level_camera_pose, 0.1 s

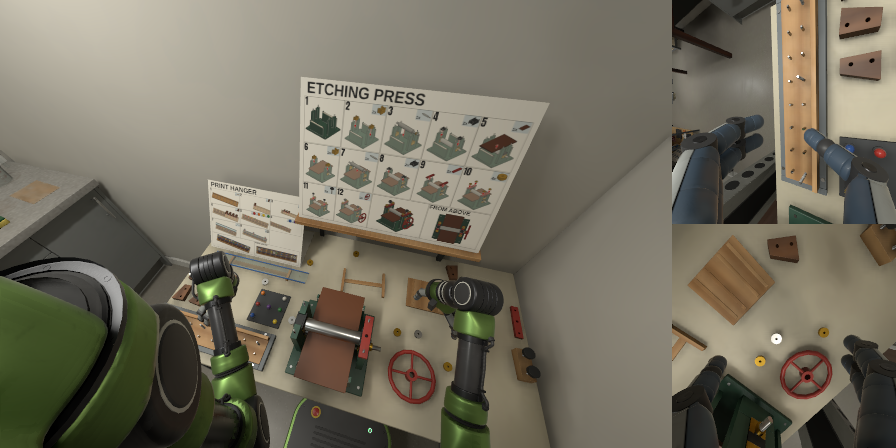R 299 739 269, 17 98 -5, 59 -14 -80, 126, tips 0 -73 145, 12 72 146, -12 71 146. L -369 759 277, -39 84 -38, 33 51 79, 43, tips 0 31 145, 12 -30 146, -12 -30 146. Base. Camera 1776, 0 77 64, 100 0 0
R575685317517598495559486420126t500500500i500500500m500500500 L408690319461584462533551579043t500500500i500500500m500500500 B500500500

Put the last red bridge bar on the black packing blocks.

R596691320524597494538485409126m500501500 L408690319461584462533551579044
